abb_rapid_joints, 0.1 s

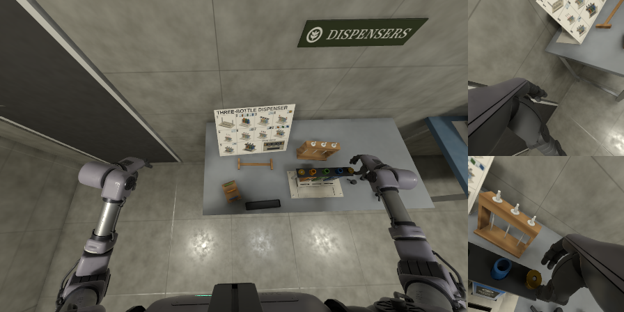R joints -6 51 80 49 -40 5, 435 -621 153, 0 0 -100, 98 -19 0, 38, tips 12 19 124, 23 73 125, 5 72 125, -11 40 66, -27 38 59. L joints -6 35 122 29 -89 -2, 395 404 240, -22 22 -95, -92 26 28, 96, tips 15 12 123, 26 -105 124, 5 -106 125, -16 -106 122, -40 -102 103. Torso joints 729. Base. Camera 216 -2 917, 36 -1 -93, -3 -100 0
T_ROB_R: MoveAbsJ [-6.4,50.6,79.9,49.1,-40.3,4.6], vmax, fine, tool0;
T_ROB_R: g_MoveTo 38.2;
T_ROB_R: Set_thumb [11.9,19.2,124.0];
T_ROB_R: Set_index [22.8,72.6,125.4];
T_ROB_R: Set_middle [5.0,72.3,125.3];
T_ROB_R: Set_ring [-11.3,40.5,65.8];
T_ROB_R: Set_little [-27.1,37.8,59.2];
T_ROB_L: MoveAbsJ [-6.4,35.1,121.6,29.1,-88.5,-2.5], vmax, fine, tool0;
T_ROB_L: g_MoveTo 96.0;
T_ROB_L: Set_thumb [15.0,12.0,123.1];
T_ROB_L: Set_index [25.9,-105.4,124.4];
T_ROB_L: Set_middle [5.0,-106.2,125.3];
T_ROB_L: Set_ring [-16.1,-106.4,121.7];
T_ROB_L: Set_little [-39.7,-102.0,103.2];
Set_torso [729.4];
Set_base [0.0,0.0,0.0];

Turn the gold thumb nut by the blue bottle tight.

T_ROB_R: MoveAbsJ [-7.5,48.0,84.6,42.4,-42.0,10.3], vmax, fine, tool0;
T_ROB_R: g_MoveTo 37.4;
T_ROB_R: Set_thumb [15.0,20.6,124.0];
T_ROB_R: Set_index [22.8,73.3,125.3];
T_ROB_R: Set_middle [5.0,72.6,125.3];
T_ROB_R: Set_ring [-11.6,40.6,65.0];
T_ROB_R: Set_little [-27.2,37.8,59.3];
T_ROB_L: MoveAbsJ [-6.2,35.2,121.5,29.3,-88.5,-2.5], vmax, fine, tool0;
